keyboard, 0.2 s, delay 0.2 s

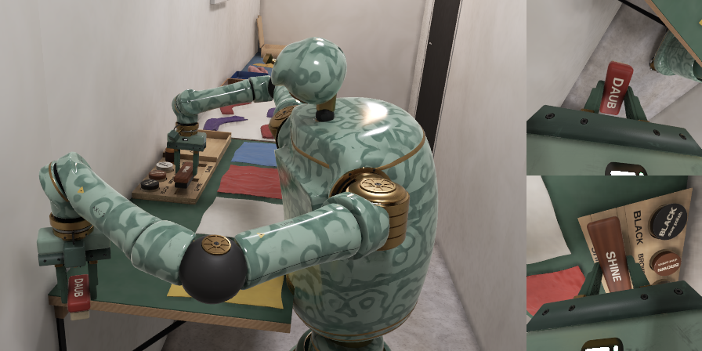R -204 598 1538, -1 100 -1, -99 -1 10, 43. L -286 539 777, 0 100 0, 95 0 30, 35. Base. Camera 674, 2 36 93, 100 -6 0

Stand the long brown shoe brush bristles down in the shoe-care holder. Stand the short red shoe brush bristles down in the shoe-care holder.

R> a1 f1 x5 L> s1 x5
